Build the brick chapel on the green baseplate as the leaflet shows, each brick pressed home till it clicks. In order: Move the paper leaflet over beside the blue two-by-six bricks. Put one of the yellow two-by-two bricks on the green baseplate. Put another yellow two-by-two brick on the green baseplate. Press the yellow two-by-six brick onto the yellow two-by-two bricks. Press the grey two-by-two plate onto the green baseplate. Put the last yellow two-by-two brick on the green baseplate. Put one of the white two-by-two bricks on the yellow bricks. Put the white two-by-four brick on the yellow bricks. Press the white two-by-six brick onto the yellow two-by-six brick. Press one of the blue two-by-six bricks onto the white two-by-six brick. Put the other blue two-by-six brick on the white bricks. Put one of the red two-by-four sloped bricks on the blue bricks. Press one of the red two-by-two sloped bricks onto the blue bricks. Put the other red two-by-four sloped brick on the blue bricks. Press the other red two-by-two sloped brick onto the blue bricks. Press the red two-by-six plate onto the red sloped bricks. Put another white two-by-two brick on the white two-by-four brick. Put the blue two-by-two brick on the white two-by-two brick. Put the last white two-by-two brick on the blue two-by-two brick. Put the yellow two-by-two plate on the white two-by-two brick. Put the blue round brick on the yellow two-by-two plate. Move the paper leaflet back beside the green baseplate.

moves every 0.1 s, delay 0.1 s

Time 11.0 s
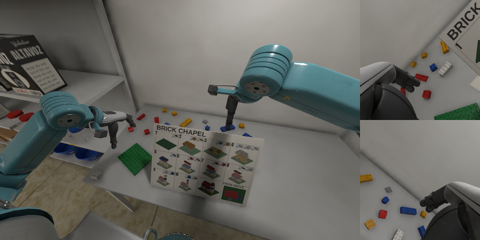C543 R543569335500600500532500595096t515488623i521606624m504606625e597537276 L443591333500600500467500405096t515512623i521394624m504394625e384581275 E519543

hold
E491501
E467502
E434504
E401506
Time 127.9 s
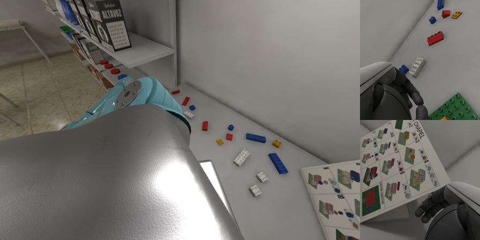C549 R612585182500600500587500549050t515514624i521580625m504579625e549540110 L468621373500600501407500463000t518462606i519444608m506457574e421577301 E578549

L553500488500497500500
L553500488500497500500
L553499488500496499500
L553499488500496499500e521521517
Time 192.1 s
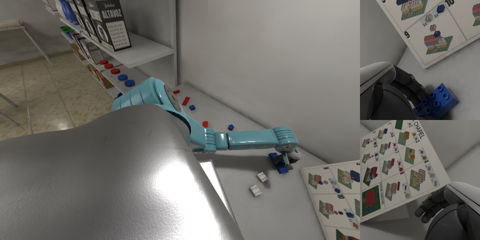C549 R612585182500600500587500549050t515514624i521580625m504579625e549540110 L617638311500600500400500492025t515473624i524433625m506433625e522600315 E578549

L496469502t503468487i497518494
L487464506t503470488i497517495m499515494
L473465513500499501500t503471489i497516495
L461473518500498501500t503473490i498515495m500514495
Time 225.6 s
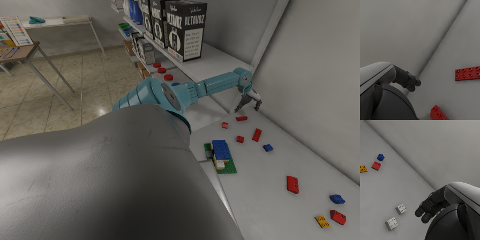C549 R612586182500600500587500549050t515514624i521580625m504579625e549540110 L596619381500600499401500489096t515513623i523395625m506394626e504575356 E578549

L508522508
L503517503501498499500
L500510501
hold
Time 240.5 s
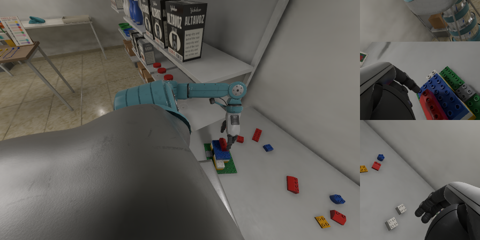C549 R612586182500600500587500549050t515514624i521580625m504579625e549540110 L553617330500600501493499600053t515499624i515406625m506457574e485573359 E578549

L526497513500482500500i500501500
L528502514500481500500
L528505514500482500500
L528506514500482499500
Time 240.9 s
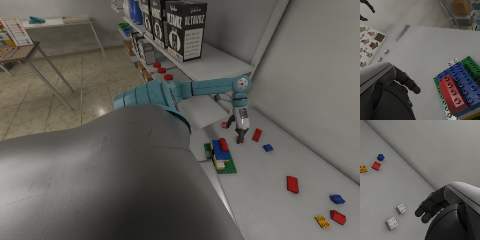C549 R612586182500600500587500549050t515514624i521580625m504579625e549540110 L563615335499600501470499595052t515499624i515408625m506457574e490574358 E578549

L527507513500482499500
L527507513500481499500
L528507513501481500500
L528506514501482500500
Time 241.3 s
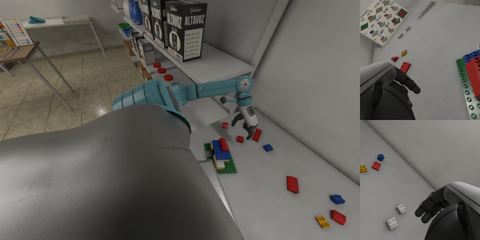C549 R612586182500600500587500549050t515514624i521580625m504579625e549540110 L574618341499600500446500584052t515499624i515408625m506457574e495577356 E578549

L528506514500482499500
L527507514500481499500
L527508514501481499500
L528509513501482499500
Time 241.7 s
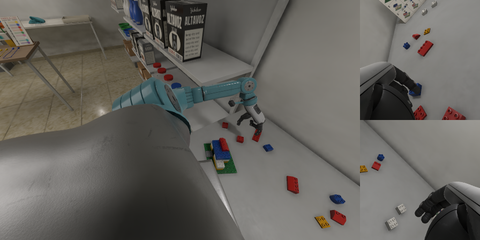C549 R612586182500600500587500549050t515514624i521580625m504579625e549540110 L586620347499600500425500566052t515499624i515408625m506457574e501579354 E578549

L526512513500483499500
L523517511500485500500
L517519508501489500500
L510517505501493499500
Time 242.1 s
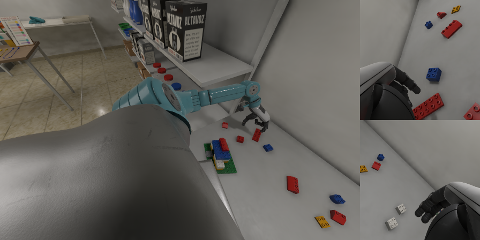C549 R612586182500600500587500549050t515514624i521580625m504579625e549540110 L597626353499600499411500545052t515499624i515408625m506457574e509581350 E578549

L503512502
L500506501
L500502500
hold
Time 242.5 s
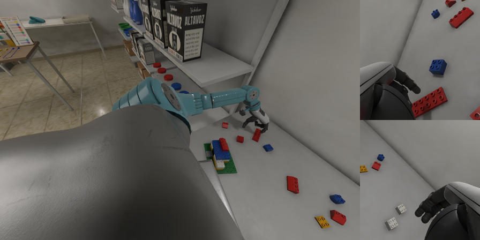C549 R612586182500600500587500549050t515514624i521580625m504579625e549540110 L600631354500600500408500540052t515499624i515408625m506457574e510582348 E578549

hold
B501497499
B503488495
B505477489
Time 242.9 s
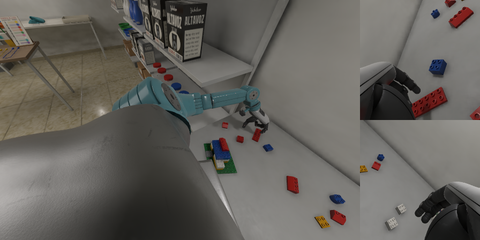C549 R612585182500600500587500549050t515514624i521580625m504579625e549540109 L600631354500600500408500540052t515499624i515408625m506457574e511582348 E578549

B508465484
B510455480
B511447477
B512442474
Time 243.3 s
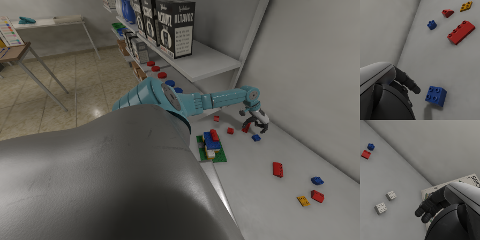C549 R612585182500600500587500549050t515514624i521580625m504579625e549540109 L600631354500600500408500540052t515499624i515408625m506457574e510582348 E578549

B513439472
B513438472
B512440473
B512444475
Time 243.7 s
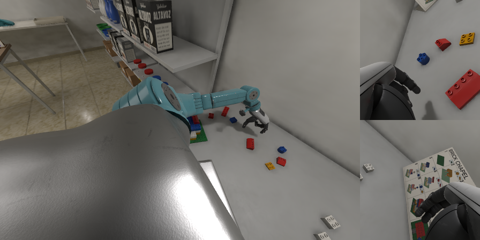C549 R612586182500600500587500549050t515514624i521580625m504579625e549540110 L600631354500600500408500540052t515499624i515408625m506457574e510582348 E578549

B511451478
B509459481
B506469486
B504481491
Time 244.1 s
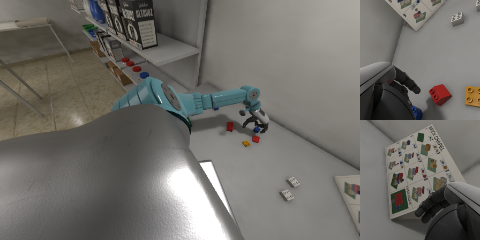C549 R612586182500600500587500549050t515514624i521580625m504579625e549540110 L600631354500600500408500540052t515499624i515408625m506457574e510582348 E578549

hold
hold
hold
hold
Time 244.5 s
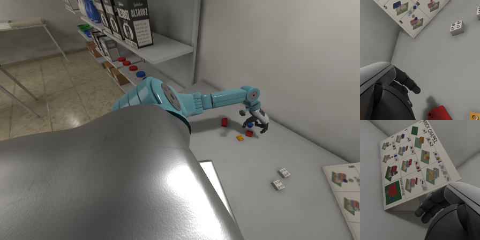C549 R612586182500600500587500549050t515514624i521580625m504579625e549540109 L600631354500600500408500540052t515499624i515408625m506457574e510582348 E578549

hold
hold
hold
hold
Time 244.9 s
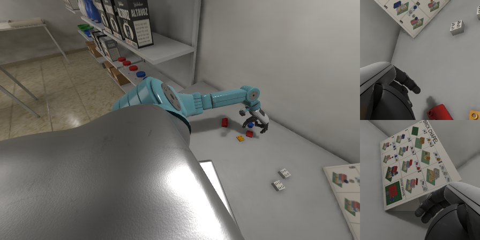C549 R612586182500600500587500549050t515514624i521580625m504579625e549540110 L600631354500600500408500540052t515499624i515408625m506457574e510582348 E578549

hold
Li500499500
Lt500503500i500496500
Lt500508500i500491500
Lt500511500i500489499
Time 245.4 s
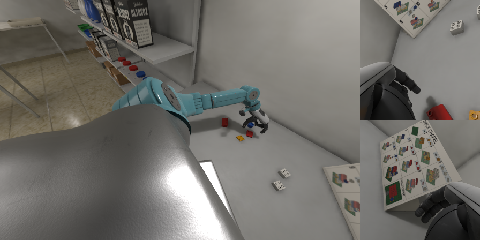C549 R612586182500600500587500549050t515514624i521580625m504579625e549540110 L600631354500600500408500540053t515500624i515406625m506457574e510582348 E578549

Lt500510499i500492498
hold
hold
hold
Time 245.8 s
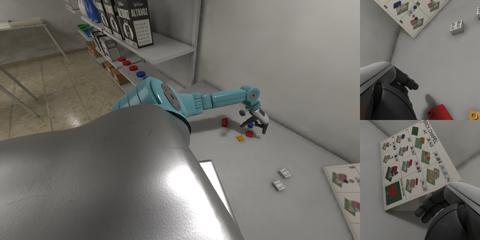C549 R612586182500600500587500549050t515514624i521580625m504579625e549540110 L600631354500600500408500540070t515512623i515398625m506457574e510582348 E578549

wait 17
Lt500492501i500502500
Lt500487501i500508500
Lt500485500i500510500
Lt500488495
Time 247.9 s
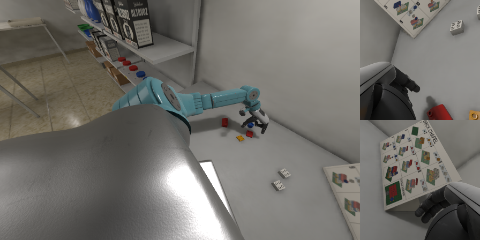C549 R612586182500600500587500549050t515514624i521580625m504579625e549540110 L600631354500600500408500540056t515503624i515406626m506457574e510582348 E578549

Lt500488488i500508490
Lt501488484i500511484
Lt500494490i501510483
Lt500495493i500502493
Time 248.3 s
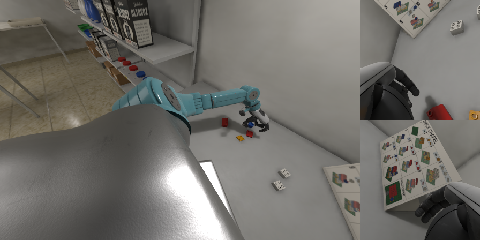C549 R612586182500600500587500549050t515514624i521580625m504579625e549540110 L600631354500600500408500540032t516486610i516421611m506457574e510582348 E578549

Lt500498498i500501498
Lt500495499i500504500m500500499
Lt500499499i500502498m500500501
Lt500496499i500504499m500500499
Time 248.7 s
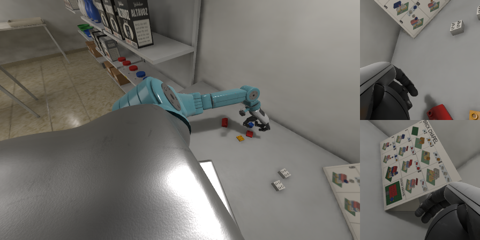C549 R612586182500600500587500549050t515514624i521580625m504579625e549540110 L600631354500600500408500540027t516482608i516424609m506456574e510582348 E578549

Lt501489496i502510495m500500497
Lt500501499i500499499m500500501
Lt500504500m500500501
Li499494502m500500502
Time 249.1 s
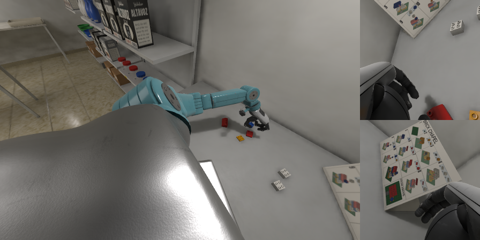C549 R612586182500600500587500549050t515514624i521580625m504579625e549540110 L600631354500600500408500540021t516478606i517428606m506457573e510582348 E578549

hold
hold
L500501500
L500505500
L500511500
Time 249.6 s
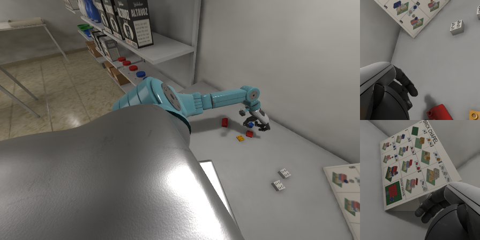C549 R612586182500600500587500549050t515514624i521580625m504579625e549540110 L600631354500600500408500540027t516482606i516424608m506457574e510582348 E578549

L500518500
L501521500
L501520500
L500516500
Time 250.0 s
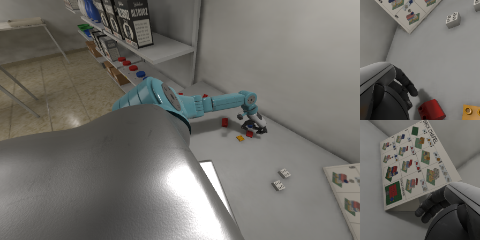C549 R612586182500600500587500549050t515514624i521580625m504579625e549540110 L600639354500600500408500540027t516482606i516424608m506457574e511584346 E578549

L500510500
L500505500
L500502500
hold
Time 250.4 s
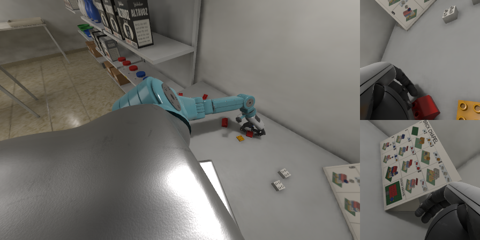C549 R612586182500600500587500549050t515514624i521580625m504579625e549540110 L600643354500600500408500540027t516482606i516424608m506457574e512585345 E578549

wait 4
L500499501
hold
L500500501
hold
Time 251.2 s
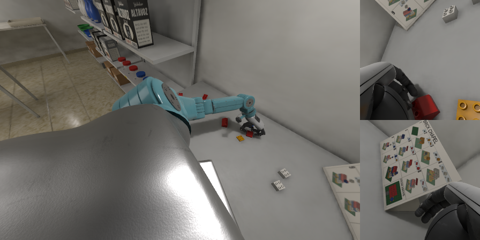C549 R612586182500600500587500549050t515514624i521580625m504579625e549540110 L600643354500600500408500540027t516482606i516424608m506457574e512585345 E578549

hold
Lt500497500i500503500
Lt501491500i501509500
Lt502489500i502512500
Lt502491500i501507500
Lt501497500i500501500
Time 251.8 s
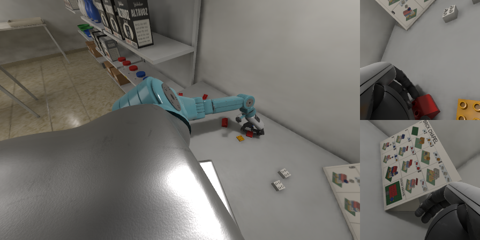C549 R612586182500600500587500549050t515514624i521580625m504579625e549540110 L600643355500600500408500540017t517476607i517431608m506457574e512585345 E578549

Lt499503499i500502498m500500499
Lt499501498i501506497m500500497
Lt499498498i501508497
L500499500i501506498m500500497
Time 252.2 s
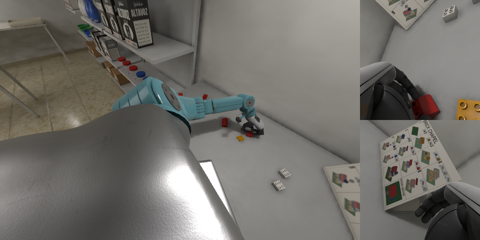C549 R612586182500600500587500549050t515514624i521580625m504579625e549540110 L600643355500600500408500540017t517477606i517433607m506457573e512585345 E578549

L500496500t501493498i501508498m500500497
L499491500t501493498m500500497
L499483500i502509497m500500497
L499473501500499500500t500493497m500500497
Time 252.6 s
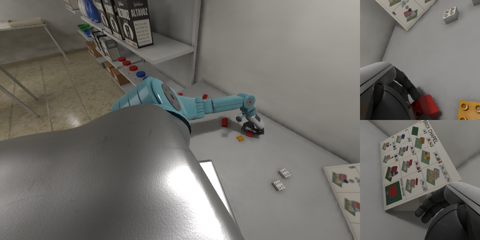C549 R612586182500600500587500549050t515514624i521580625m504579625e549540110 L600641355500600500408500540015t517476607i517433608m506456569e512585345 E578549

L497462501500498500500
L493456503500495500500m500500497
L485457505500491500500
L478464507499487500500
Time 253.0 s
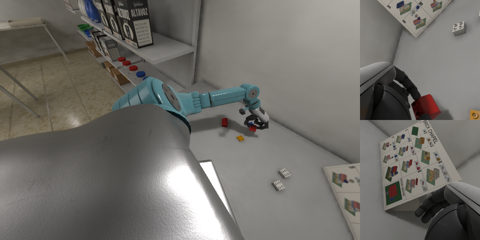C549 R612586182500600500587500549050t515514624i521580625m504579625e549540110 L598626355500600500407500536015t517475607i518433608m506456566e508581350 E578549

L474476509499484500500m500499498
L472487510499482501500
L472495510500482501500
L472499509500482500500
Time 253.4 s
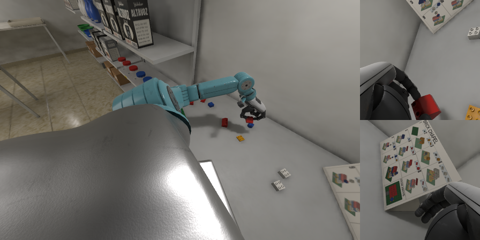C549 R612586182500600500587500549050t515514624i521580625m504579625e549540110 L588615359500600500401500515016t517475607i518433608m506456563e494578356 E578549

L471500509500482500500
L471499510500482500500
L472499510500482500500
L472500509500482500500
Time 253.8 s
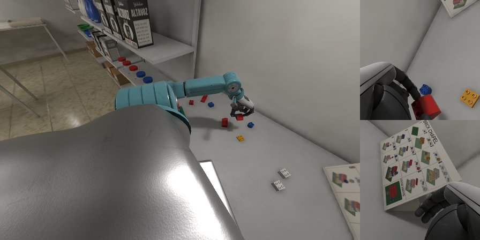C549 R612586182500600500587500549050t515514624i521580625m504579625e549540110 L576614363500600500401500488016t517475607i518433608m506455563e480574358 E578549

L471500509500482501500
L471500509500482501500
L472500510500482500500
L472500510500482500500
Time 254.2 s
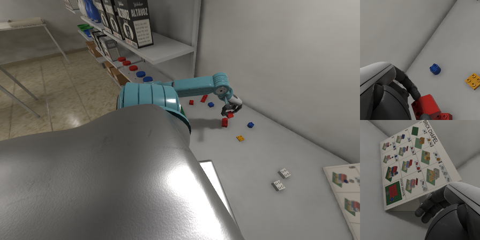C549 R612586182500600500587500549050t515514624i521580625m504579625e549540110 L563614366500600500407500462016t517475607i518433608m506455563e468574356 E578549

L471500509500482501500
L471500509500482501500
L472500509500482501500
L472500509500482501500
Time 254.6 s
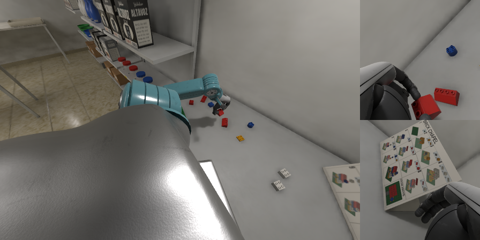C549 R612586182500600500587500549050t515514624i521580625m504579625e549540110 L551614370501600500421500439016t517475607i518433608m506455563e459578351 E578549

L472500509500482501500
L472500509500483500500
L472499509500483500500
L471500510500482501500
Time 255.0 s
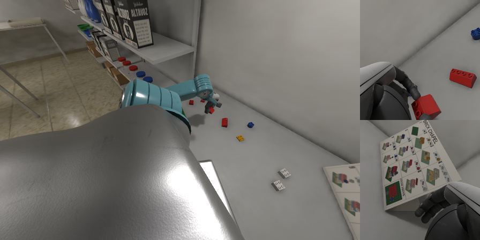C549 R612586182500600500587500549050t515514624i521580625m504579625e549540110 L539614374501600500439500421016t517475607i518433608m506455563e453582344 E578549

L471500510500482501500
L472500509500482501500
L472499509500482501500
L472499509501482501500
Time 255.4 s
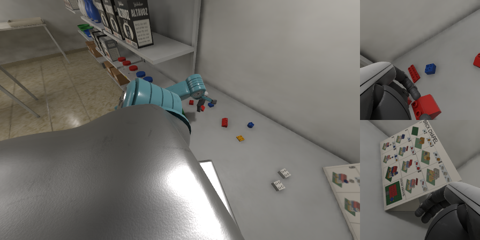C549 R612586182500600500587500549050t515514624i521580625m504579625e549540110 L525613379500600499465500406016t517475607i518433608m506455563e448586337 E578549

L472500509501482500500
L472500509500482500500
L471500510500482501500
L471500510500482501500
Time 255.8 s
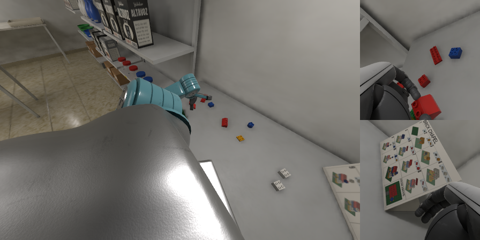C549 R612586182500600500587500549050t515514624i521580625m504579625e549540110 L515613382501600500488500401016t517475607i518433608m506455563e446587333 E578549

L472502509500482500500
L473505509500483500500
L477510508500485501500e496502493
L482513506500489501500
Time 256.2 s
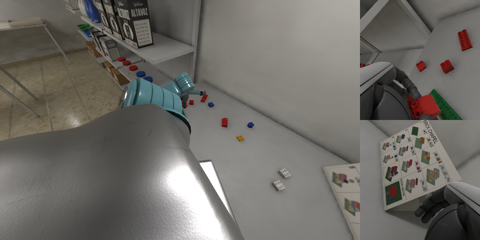C549 R612586182500600500587500549050t515514624i521580625m504579625e549540110 L502614386501600500514500401016t517475607i518433608m506455563e444589329 E578549

L489513503500494501500
L496510501500497500500
L500506500
hold
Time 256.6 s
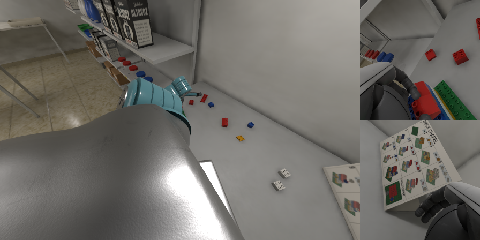C549 R612586182500600500587500549050t515514624i521580625m504579625e549540110 L497619388500600500525500403016t517475607i518433608m506455563e443590326 E578549

L500500500
hold
hold
L499502500499500499500
L498504500498500498500
